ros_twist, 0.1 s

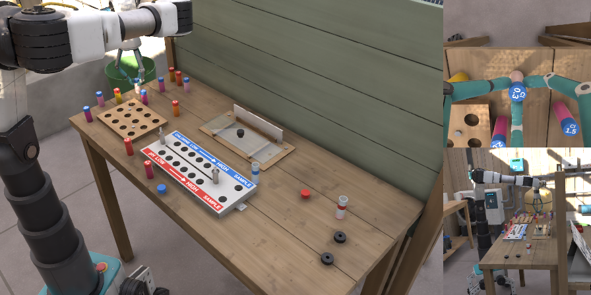R 592 -39 50, 0 0 -100, 50 -86 0, 17, tips 0 -14 198, 13 7 199, -13 7 199. Base. Camera -569 -773 814, 73 25 -64, 30 -95 -4

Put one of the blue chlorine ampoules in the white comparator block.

twist: {linear: {x: -0.036, y: -0.037, z: 0.199}, angular: {x: 0.00, y: 0.00, z: 0.00}}
gripper: {position: 0.002}
thumb: {thumb_x: 0.000, thumb_y: 0.000, thumb_z: 0.000}
index: {index_x: 0.000, index_y: 0.000, index_z: 0.000}
middle: {middle_x: 0.000, middle_y: 0.000, middle_z: 0.000}
cmd_vel: {linear: {x: 0.000, y: 0.000}, angular: {z: 0.00}}
